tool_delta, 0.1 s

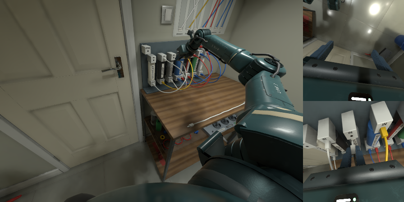R 182 195 724, -32 67 67, 91 2 41, 14. L -466 248 -72, 0 100 0, -83 0 -55, 110. Base. Head -34 38. Camera 458, 0 62 79, 100 0 0

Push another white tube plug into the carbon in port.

R507500507500500500486 L500500500 B500500500
